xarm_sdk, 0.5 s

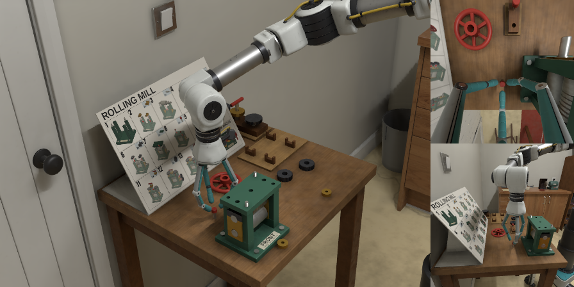R 596 -3 50, 0 0 -100, -60 80 0, 24, tips 0 -18 200, 16 9 199, -16 9 199. Base. Camera 198 1083 972, 28 -79 -54, -95 -30 -6
arm.set_servo_cartesian([596.4, -3.4, 49.8, 179.8, -0.2, -142.8])
arm.set_gripper_position(115)
arm.move_thumb(0.0, -18.0, 199.8)
arm.move_index(15.9, 9.3, 199.2)
arm.move_middle(-15.9, 9.2, 199.4)
base.move(0.0, 0.0, 0.0)

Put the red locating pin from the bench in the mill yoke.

arm.set_servo_cartesian([597.3, -3.1, 35.3, 179.9, 0.1, -142.8])
arm.set_gripper_position(114)
arm.move_thumb(0.0, -17.9, 199.9)
arm.move_index(15.6, 9.2, 199.1)
arm.move_middle(-15.5, 9.1, 199.3)
base.move(-0.1, 0.1, 0.0)
